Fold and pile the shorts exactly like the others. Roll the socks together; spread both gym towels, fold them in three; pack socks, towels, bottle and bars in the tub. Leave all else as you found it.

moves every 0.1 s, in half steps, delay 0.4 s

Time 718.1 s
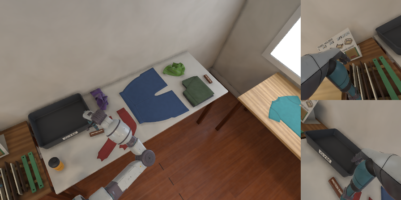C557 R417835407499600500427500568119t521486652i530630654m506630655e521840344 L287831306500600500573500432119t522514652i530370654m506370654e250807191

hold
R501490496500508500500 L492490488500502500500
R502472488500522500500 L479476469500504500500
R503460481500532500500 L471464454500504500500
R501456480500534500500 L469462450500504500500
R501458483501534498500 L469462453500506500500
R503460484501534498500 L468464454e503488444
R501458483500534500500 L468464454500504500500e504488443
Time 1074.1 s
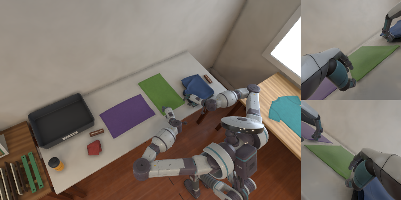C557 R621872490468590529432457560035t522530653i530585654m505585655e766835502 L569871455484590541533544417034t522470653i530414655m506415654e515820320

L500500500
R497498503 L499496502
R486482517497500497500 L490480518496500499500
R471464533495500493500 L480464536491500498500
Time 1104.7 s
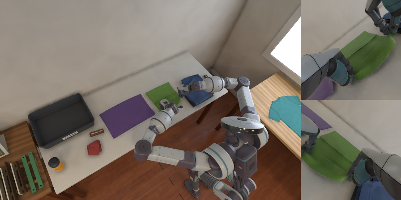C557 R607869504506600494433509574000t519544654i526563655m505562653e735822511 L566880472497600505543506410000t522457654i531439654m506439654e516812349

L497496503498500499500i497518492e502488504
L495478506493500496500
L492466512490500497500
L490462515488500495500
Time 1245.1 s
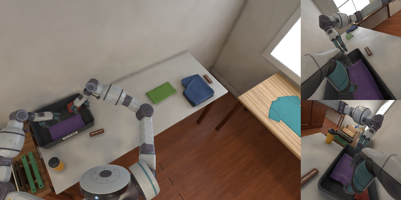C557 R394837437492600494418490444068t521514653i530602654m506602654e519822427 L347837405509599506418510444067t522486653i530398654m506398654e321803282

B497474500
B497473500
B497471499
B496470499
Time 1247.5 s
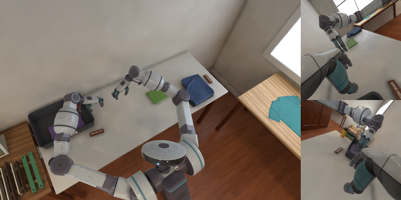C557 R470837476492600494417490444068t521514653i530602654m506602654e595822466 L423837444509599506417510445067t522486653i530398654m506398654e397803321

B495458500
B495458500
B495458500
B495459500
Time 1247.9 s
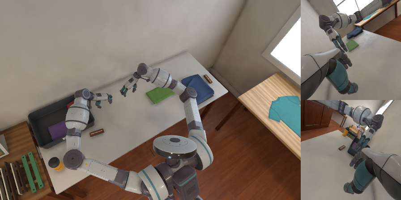C557 R484837483492599494417490445068t521514653i530602654m506602654e611822474 L437837452509599506417510445067t522486653i530398654m506398654e413803329

B495459500
B496459500
B496460500
B495460500
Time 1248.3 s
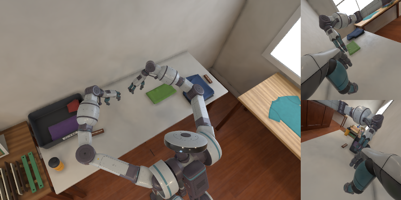C557 R502837492492599494417490445068t521514653i530602654m506602654e627822482 L455837461509599506417510445067t522486653i530398654m506398654e429803337

B495461499
B496461500
B496462500
B496463500
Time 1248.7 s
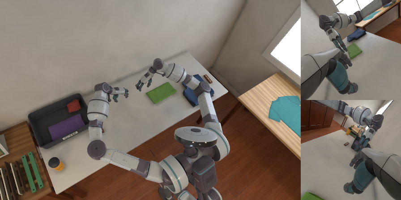C557 R518837500492599494417490445068t521514653i530602654m506602654e643822490 L471837469509599506417510445067t522486653i530398654m506398654e445803345

B495464500
B496464500
B496465500
B496466500
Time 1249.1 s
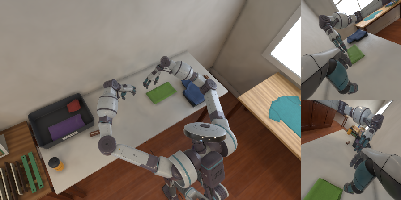C557 R533837508492599495417490445068t521514653i530602654m506602654e658822498 L486837476509599506417510445067t522486653i530398654m506398654e460803353

B496467500
B496468500
B496469499
B497470499
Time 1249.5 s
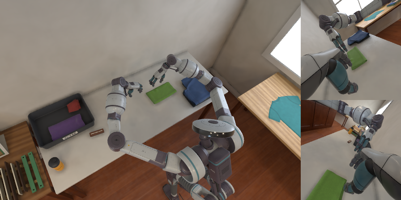C557 R547837515492599495417490445068t521514653i530602654m506602654e672822505 L500837483509599506417510445067t522486653i530398654m506398654e473803360

B497472500
B497473500
B497474500
B497475500
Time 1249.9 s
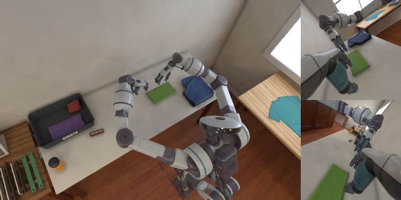C557 R559837521492599494417490445068t521514653i530602654m506602654e684822511 L512837490509599506417510445067t522486653i530398654m506398654e486803366

B497477500
B498478500
B498480500
B498481500
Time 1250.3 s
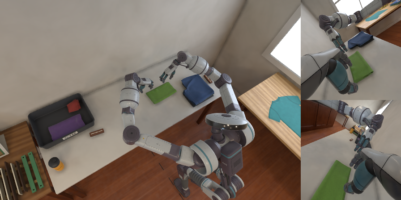C557 R570837527492599494417490445068t521514653i530602654m506602654e695822516 L523837495509599506417510445067t522486653i530398654m506398654e496803372

B498482500
B498484500
B498486500
B498487500
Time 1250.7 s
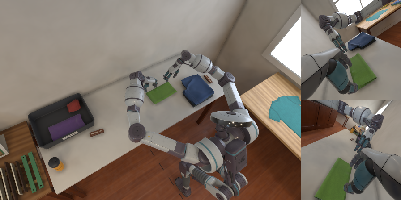C557 R578837531492599494417490445068t521514653i530602654m506602654e703822521 L531837500509599506417510445067t522486653i530398654m506398654e505803376

B499488500
B499490500
B499492500
B499494500
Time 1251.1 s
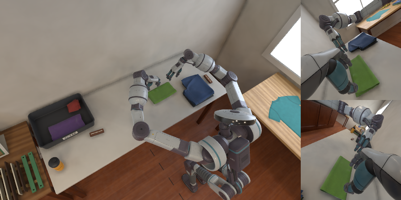C557 R585837534492599494417490445068t521514653i530602654m506602654e710822524 L538837503509599506417510445067t522486653i530398654m506398654e511803379

B500495500
B500496500
hold
hold
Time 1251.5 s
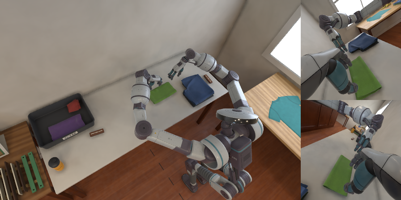C557 R589837536492599494417490445068t521514653i530602654m506602654e713822526 L542837505509599506417510445067t522486653i530398654m506398654e515803381

hold
R498502499i500499500m500499500 L498502499i500501500m500501500
R497510500 L498510499
R496522502 L496520499
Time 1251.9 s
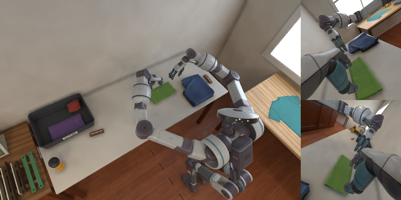C557 R590837537492599494417490445068t521514653i530602654m506602654e715822527 L543837506509599506417510445067t522486653i530398654m506398654e517803382

R493536502t500501500 L493536496t500499500
R489548501499498502500 L491548495501498498500
R487558500 L490560494e493524489
R489564501e500528497 L490564494e495524488
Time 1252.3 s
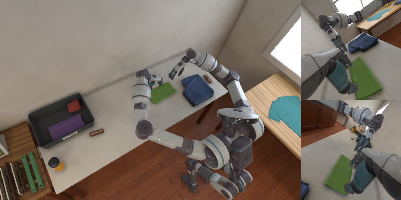C557 R590837537492599495417490445067t521514653i530602654m506602654e715822527 L543838505509599506417510445067t522486653i530398654m506399654e516803382

R492568501e503528497 L493568496501498498500e497528492
R494568500499498502500e503530497 L494568498e499530492
R496572499 L495570496e497532495
R497566500 L496568499e498530496
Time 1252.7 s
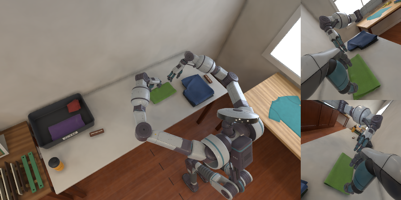C557 R588847537491599494418489444066t521515653i530601654m506601654e714828526 L541847505509599506418511444066t522485653i530398654m506399654e515808380

R500562500 L498562499e500528494
R500552500 L500552500e500522500
R501540498 L501540498
R500528500 L501528498
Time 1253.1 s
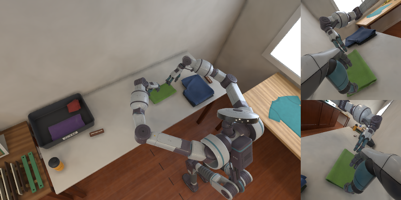C557 R586862537491599493418488443066t521515653i530601654m506601654e714834525 L539862504510599507418512444066t522485653i530398654m506399654e515814378

R500514500 L500514500
hold
hold
hold
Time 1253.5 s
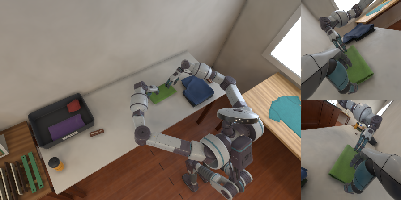C557 R586873537491599493418488443066t521515653i530601654m506601654e715839525 L539873504510599507418512443066t522485653i530398654m506399654e515819378

R498510499 L500510500
R496522499 L500522500
R496522499 L500522500
R498514499 L499514502
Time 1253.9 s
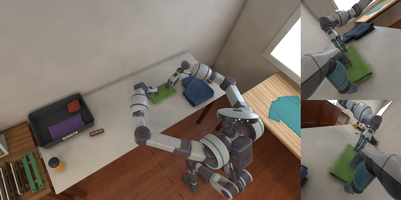C557 R586875537490599493418488443066t521515653i530601654m506601654e715840524 L539875504510599507418512443066t522485653i530398654m506399654e515820378

R500510500 L500510500
R500510500 L501510498
R500510500 L500508500
hold
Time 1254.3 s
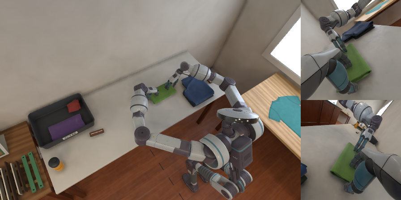C557 R585878537491599493418488443066t521515653i530601654m506601654e715842524 L539879504510599507418512443066t522485653i530398654m506399654e515822378

hold
Rt500501500i500498500m500499500 Lt500498500i500502500m500502500
Rt500505500i500495500m500495500 Lt500495500i500505500m500505500
R498510499
R496510499i500495500m500495500 L502506501t500495500i500505500m500505500
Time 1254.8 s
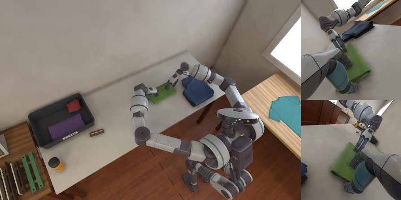C557 R585879537491599493418489444066t521515653i530601654m506601654e715843524 L539879504509599507418512443066t521485653i530398654m506399654e515823378

R494510498499500502500t500505500i500495500m500495500 L503506503500500497500t500496500i500505500m500505500
R494510498m500495500 L503508503t500496500i500505500m500505500
R494510498497500503500i500495500m500495500 L503508503501500498500i500505500m500505500
R494510498t500505500m500495500 L505508504501500498500t500496500i500505500m500505500
R494512498i500495500m500495500 L503508505t500496500i500505500m500505500e502498501
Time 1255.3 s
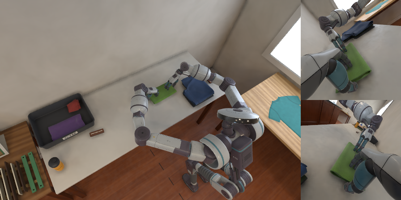C557 R585879537491599493418489443060t521517653i530597654m506598654e714843524 L540879504510599507418512444058t521481653i530402655m506403655e515823378

R493512496499500502500m500495500 L503508505500500497500t500495500i500505500m500506500e502500501
R493512496497500503500t500505500i500495500m500494500 L505508504i500506500m500506500e500502500
R493512496t500505500i500495500m500495500 L503508503t500496500i500506500m500506500e500504500
R493512496t501506500i500495500m500494500 L503508505501500498500t500495500i500506500m500506500e501506498
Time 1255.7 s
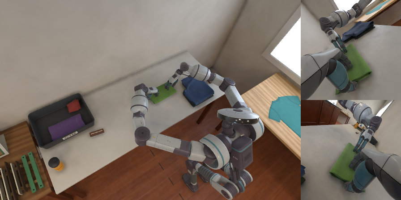C557 R584879536489599493418487444054t521519653i530593654m506593655e714843524 L541879505511599508419513444052t521480653i530407655m506408655e515823378

R493512496t501506500i500495500m500494500 L503508505i500506499m500506499e501506498
R493512496497500503500t501506500i500495500m500494500 L502508504t500495500i500506500m500506500e500502500
R494512498t500506500i500495500m500494499 L503508505500500497500t500495500i500506500m500506500e500502503
R494512498t500507500i500495500m500494500 L503508505t500495500i500506500m500506500
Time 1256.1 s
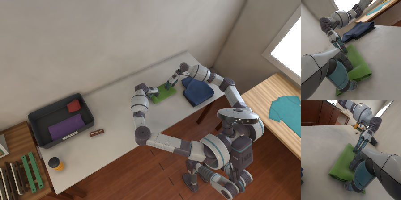C557 R583879535489599492419486444047t521521653i530588655m506588655e714844524 L542879506512599508419514444042t521476653i529413655m506413655e515823379

R493512496i500494500m500494500 L503506505t500495500i500507499m500507499
R493510496t500508500i500494500m500494500 L502506504t500495500i500507500m500506500
R494510498t500508499i500494499m500493499 L502506504t500495500i500506500m500506500
R494510498t500508499i500494499m500493499 L503506503t500495500i500507500m500506500
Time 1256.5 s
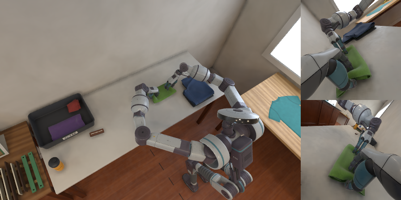C557 R582879534488599492419485444038t521524654i530583655m506583655e713844523 L543879506513599509419516444032t521471653i530419655m506419655e515823380

R494508498t501507500i500494500m500494500 L505506504t500494500i500508499m500507499
R494508498t501506500m500500499 L503506505t500494500i500508499m500507499
R496508499t501507500i500495500 L502506504t500493500i500508499m500501499
Rt501508500i500493500m500502500 L500506503t500492499i500508499
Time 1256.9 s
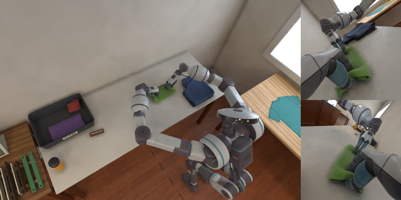C557 R581879533487599491419485444025t521531654i530576655m506576655e712844523 L544879507513599509419516444021t521466653i530425655m506425655e515824380

Rt501503499i500493499 Lt501492498i500506498m500504499
R497508500t501509498i500494498m500499500 Lt502483495i500512495m500508498
Rt502519495i499488495m500495499 Lt503474491i499518492m501511496
Rt503528491i499482492m500492497 Lt503472490i499519492m501511496
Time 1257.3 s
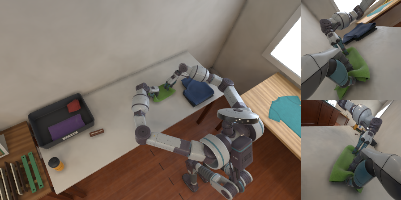C557 R580879533487599491419484444018t521535654i530572655m506575654e711845523 L545879508513599509419516444013t521463654i530430656m506428655e515824381

Rt503529490i499480492m501492497 Lm501509496
Rt503525491
Li499519492
Rm500493497
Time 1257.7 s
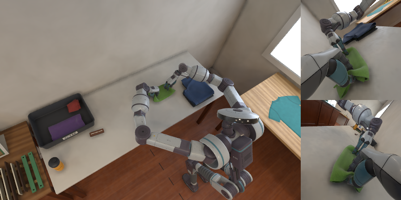C557 R580879533487599491419484444011t521540653i530569655m506573654e711845523 L545879508513599509419516444004t522457653i530432655m506432654e516824381

R500508500 L498504499499500502500
R500500500t503524491e499490502 L500496500
R499492502501500498500 L499488502499500502500m500508496
R500482503503500497500m500493497 L499478502497500503500
R500474500 L500472500
R500464500503500497500 L500464500497500503500
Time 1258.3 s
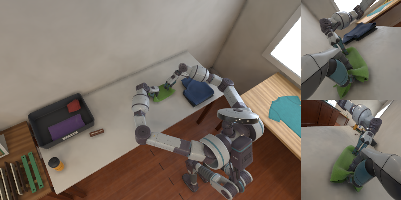C557 R579878533487599491419484444007t521543652i530569655m506572654e711845523 L545879508513599509419516444003t522457653i529432655m506433654e515823381

R500460500504500495500 L500462500499500504500
R500458500 L502458501499500504500e500470503
R500464500501498496500 L501466498497500503500
R500480500t503525491m501493497 L500480500i500519492
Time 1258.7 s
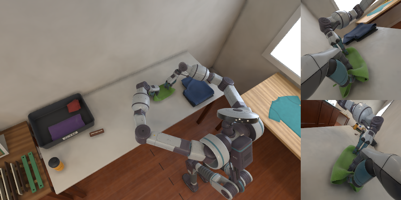C557 R579875533488599492419486444006t521543652i530568655m506571653e711841524 L545875508512599508419514443003t521457653i529433655m506434654e516821381

hold
hold
Ri499481492 Lt502475491
hold
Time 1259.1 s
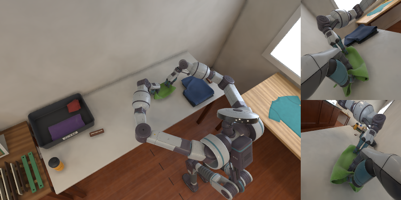C557 R579868533490599494418489443006t521543652i530568655m505571653e709837525 L545867508509599507419512443003t521457653i529433655m506434654e516816382

Li498519492m501508497
hold
R500498500 L500496500i499520492
R502490501 L500488500
R502476501500502500500e503482503 L500478500
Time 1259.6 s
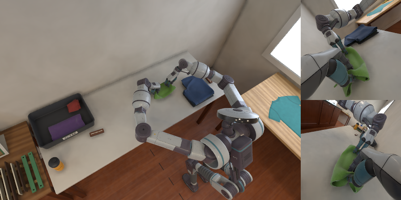C557 R579866533492599494419490443006t521543653i529568655m506571653e708836525 L545866508509599506418511443003t522456653i531433655m506434654e516815382

R503464503e502476504 L500464503t502474491m500508496
R503452503e499472504 L500452503
R503444503 L502444504499502502500
R503438503500502500500 L500440506t502474490i497520492
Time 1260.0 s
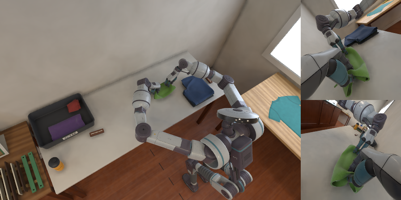C557 R579865533492599494419490443006t521543652i528568655m506571653e708836525 L545865508509599506418511443002t522457653i531434655m506435654e516815382

R503436503 L500436506e505470512
R503436503500502500500 L500436506500502500500m501509496e506466508
R503434503 L502436504
R505438504 L502438504t501473490
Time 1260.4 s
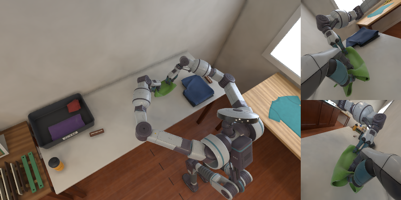C557 R580856533491599494418490443006t521543652i528568655m506571653e708831525 L545856509509599506418511444002t522456653i532434655m506435654e516811383

R503446503 L499446504
R502454504500502500500 L499452504500502500500
R502466501e499476502 L500466503e505478510
R502476501 L500478503
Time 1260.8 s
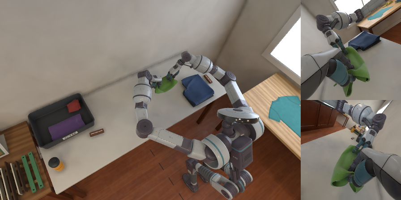C557 R581842534491599494417489445006t521543652i528568655m506571653e707824526 L546842510509599506417511445001t523457653i535435655m506435654e517805385

R502488501 L500488500
hold
hold
R500500500
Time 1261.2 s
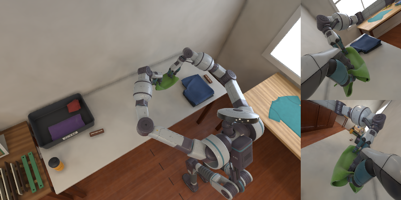C557 R581832534491599494417489445006t521543652i528568655m506571653e706819526 L546832511509599506417511445001t523457653i535435655m506435654e518801388

hold
hold
B500501500
B500503500
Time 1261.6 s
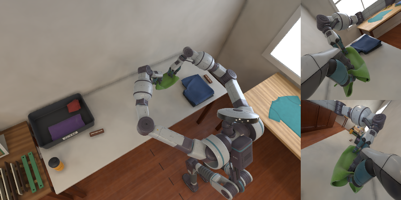C557 R581831534491599494417489445006t521543652i528568655m506571653e706818526 L546831511509599506417511445001t523457653i535435655m506435654e519800388

B501505500
B501507500
B501508500
B501509500
B501511500
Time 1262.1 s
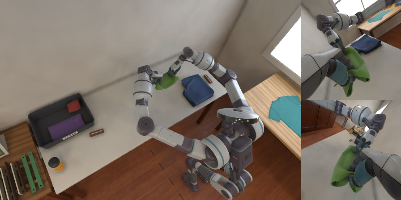C557 R581831534491599494417489445006t521543652i528568655m506571653e706818526 L545831511509599506417511445001t523457653i535435655m506435654e518800387

B501513500
B502515500
B502516500
B502517500
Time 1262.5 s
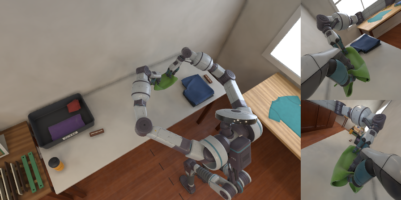C557 R577831532491599494417489445006t521543652i528568655m506571653e703818524 L542831509509599506417511445001t523457653i535435655m506435654e515800386

B502519500
B502520500
B503522500
B503523500
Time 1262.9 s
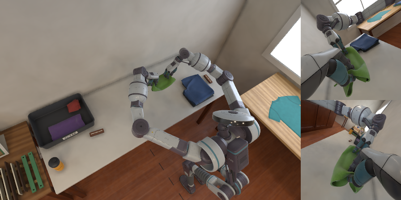C557 R571831529491599494417489445006t521543652i528568655m506571653e697818522 L536831506509599506417511445001t523457653i535435655m506435654e510800383

B503524500
B503526500
B503527500
B503528500
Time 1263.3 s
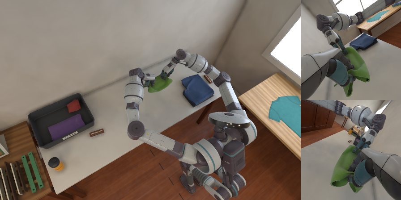C557 R564830525491599494417489445006t521543652i528568655m506571653e690818518 L528830502509599506417511445001t523457653i535435655m506435654e502800379

B503530500
B503531500
B504532500
B504533500
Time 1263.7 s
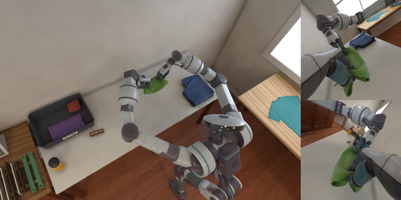C557 R553831520491599494417489445006t521543652i528568655m506571653e680818513 L518831497509599506417511445001t523457653i535435655m506435654e492800374

B504534500
B504534500
B504535500
B504537500
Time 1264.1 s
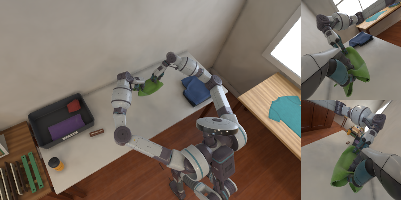C557 R541830514491599494417489445006t521543652i528568655m506571653e668818507 L506831491509599506417511445001t523457653i535435655m506435654e481800368

B504538500
B504538500
B505538500
B505539500
